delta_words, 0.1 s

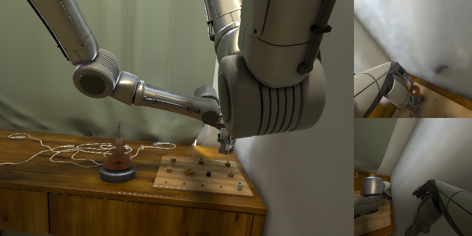R 181 -47 567, 0 100 0, 69 0 73, 104, tips 9 -10 133, 25 112 135, 7 113 135, -11 113 131. L 209 259 777, 15 98 -8, -60 2 -80, 14, tips 16 -29 122, 18 -73 123, 7 -47 73, -11 -45 65. Camera 323, 1 18 98, 100 -7 0

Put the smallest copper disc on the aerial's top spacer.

R right 0 tipaway 0 L left 21 up 17 near 6 tipnear 1 cw 6 close 14t500495499i500505498m500500500r500500500
